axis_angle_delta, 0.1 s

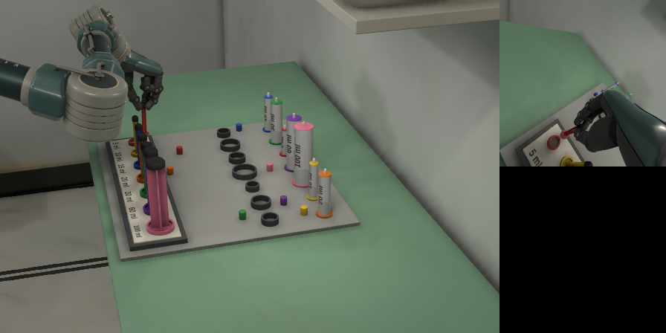R 417 137 112, 0 1 -100, 80 60 1, 2, tips 15 38 124, 24 55 125, 6 55 125, -10 42 56, -22 42 51. Camera 590 -1510 805, 3 89 -46, 100 -4 -2

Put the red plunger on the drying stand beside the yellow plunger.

position: -1.7 -0.3 -0.2; rotation: -0.58 -0.26 0.77 0.1; gripper: 0.0; thumb: 0.1 0.9 -0.3; index: -0.1 -0.6 -0.2; middle: 0.0 -0.5 -0.2; ring: 0.0 0.0 0.0; little: 0.1 -0.1 0.0
